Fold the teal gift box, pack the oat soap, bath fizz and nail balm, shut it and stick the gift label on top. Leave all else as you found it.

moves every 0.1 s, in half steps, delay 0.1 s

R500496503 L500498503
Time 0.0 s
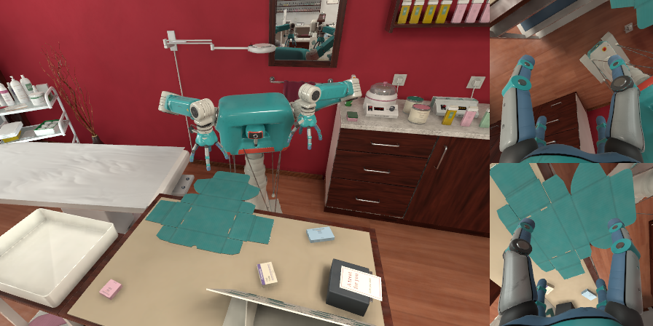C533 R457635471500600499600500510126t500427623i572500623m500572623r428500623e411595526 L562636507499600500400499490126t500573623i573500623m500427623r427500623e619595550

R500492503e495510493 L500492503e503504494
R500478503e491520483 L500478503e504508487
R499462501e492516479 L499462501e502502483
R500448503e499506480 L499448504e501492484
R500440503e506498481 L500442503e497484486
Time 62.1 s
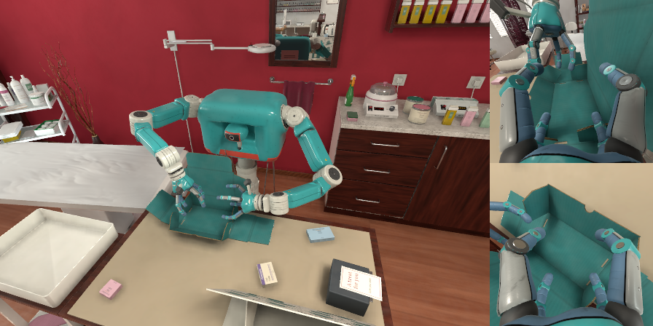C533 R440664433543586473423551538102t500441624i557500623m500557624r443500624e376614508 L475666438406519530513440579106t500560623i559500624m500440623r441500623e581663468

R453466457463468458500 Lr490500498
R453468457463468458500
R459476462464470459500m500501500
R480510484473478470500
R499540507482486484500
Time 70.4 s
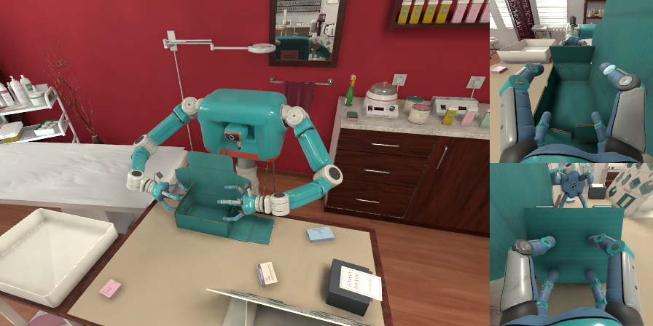C533 R425673451592531475460567437066t500460623i540500623m500539623r460500623e363655536 L475667437405517525506430571105t500560623i559500624m500441623r441500624e582664469

R511500497508498527500
R514500497510498534500 Lm500485495
R514502497510500536500
R514502497510498536500
R514502497510498536500 Lr493500497
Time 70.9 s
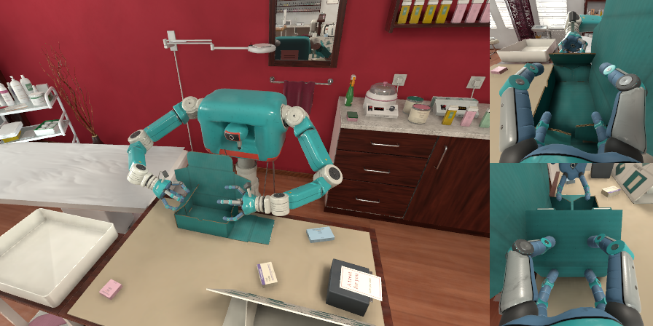C533 R427674451579558478442557442067t500460623i539500623m500540623r460500623e361642531 L475667437405517525507430572105t500560623i559500624m500441623r441500624e582664469

R514504497510498536500
R513506498511500535500
R511508497511500535500 Lm500484495r492500498
R511508497510498536500m500499500
R510506498510498536500 Lr491500498
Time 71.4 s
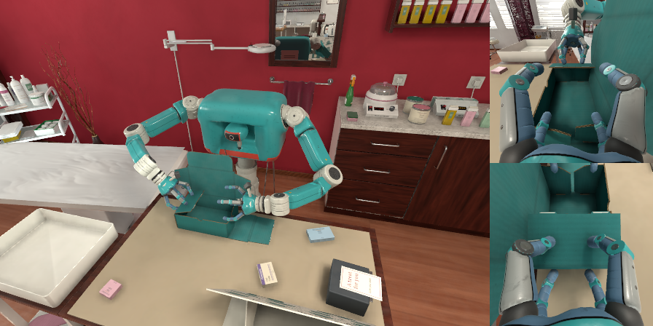C533 R429675450556582485426541446067t500460623i539500623m500541624r460500623e364631521 L475667437405517525507430572105t500560623i559500624m500441623r441500623e582664469

R508508497510500536500
R508510497511500538500
R506510497511500538500
R506512497510500536500 Lr491500499
R506518497510500536500 Lm500484496
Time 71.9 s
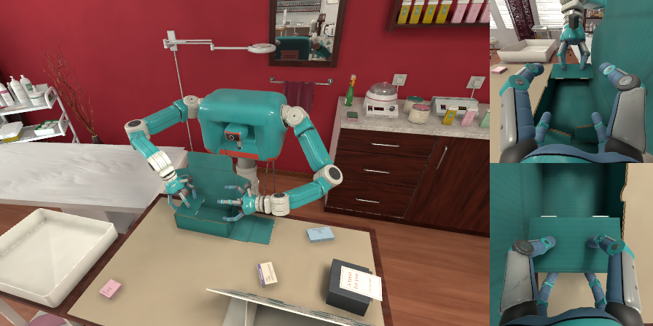C533 R430677450530595492417521449067t500460623i540500623m500540624r460500623e373622511 L475667437405517525507430572106t500560623i559500624m500441623r440500623e582664469

R506520497510500536500
R504520498508500535500
R501528499508500527500
R496538499505500515500
R487538502 Lm500487495r493500498
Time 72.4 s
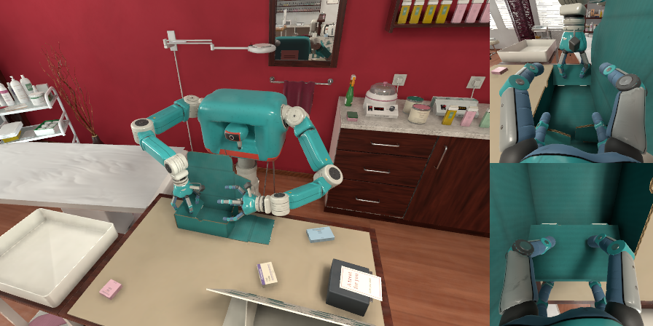C533 R431684450502600499414501450067t500460623i540500623m500540624r460500623e383620504 L475667437405517525507431572107t500560623i559500624m500439624r439500624e582664469

R480528504
R486516503501500501500 Lm500487495
R493506502
Lm500487495
Lr494500497
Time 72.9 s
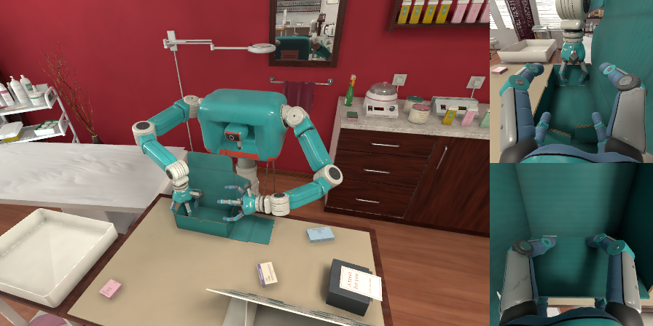C533 R428689451500600500414500450067t500460623i541500623m500540624r460500623e382622505 L475667437405517525507431572106t500560623i559500624m500440624r440500624e582664469

Ri499500499
Ri498500499 Lr493500498
hold
Rt500500501 Lr493500499
Ri499500500
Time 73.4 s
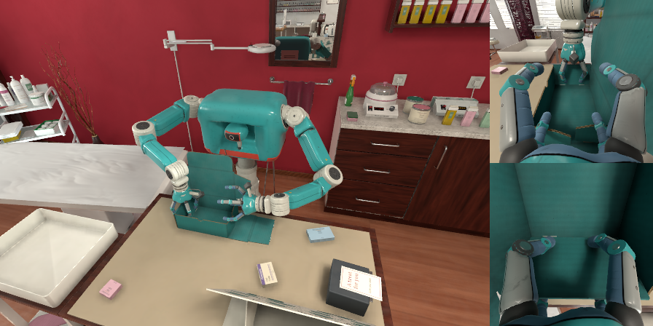C533 R428689451500600500413500450067t500460623i540500623m500540624r460500623e382622505 L475667437405517525507431572105t500560623i559500624m500441623r440500623e582664469

Ri500500501m500495499r505500500
R499498499
R497498500t500500499m500495500r505500500 Lm500485496
R496500499m500495500r505500500
R494500500r505500500
Rm500495500r505500500
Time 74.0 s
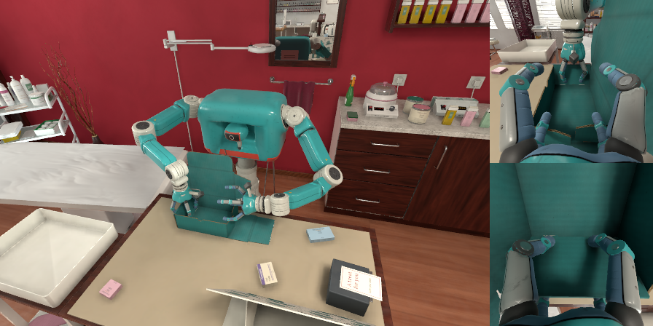C533 R428689451500600500414500450061t500459623i541500624m500534623r466500623e381622505 L475667437405517525507431572106t500560623i559500624m500440623r440500623e582664469

Rm500495500r505500500
R499500499r505500500
Rm500495500r505500500 Lm500487496
Rm500495500r505500500
R499498499r505500500
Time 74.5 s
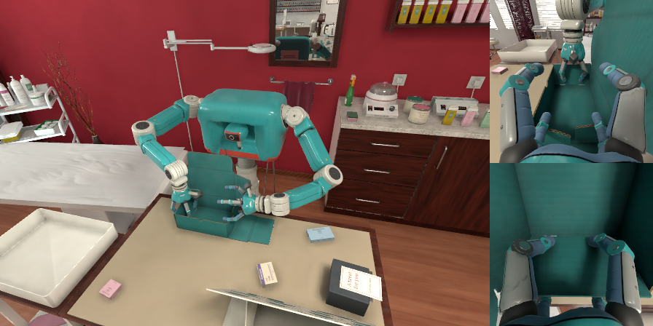C533 R427689451500600500414500450055t500459623i541500624m500527623r473500623e381622505 L475667437405517525507431572106t500560623i559500624m500440624r440500623e582664469

Rm500495500r505500500 Lr494500499
Rm500495500r505500500
Rm500495500r505500500
Rm500495500r505500500
Rm500495500r505500500
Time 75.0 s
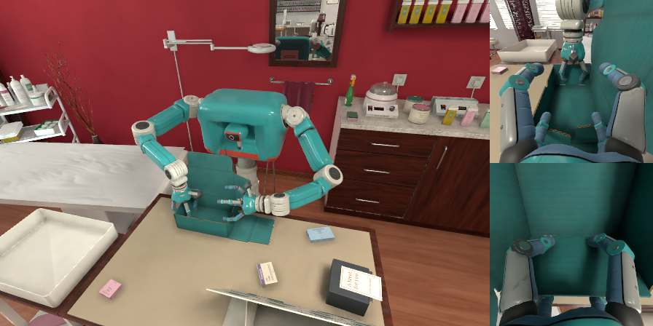C533 R427689451500600500414500450047t500459623i541500624m500520623r481500623e381622505 L475667437405517525507431572106t500560623i559500624m500440624r440500623e582664469

Rm500495500r505500500
Rm500495500r505500500
Rm500495500r501500500 Lm500488495
Rt500504500i494500499m500495498r505500498
Rt500517496i475500493m500480487r522500487
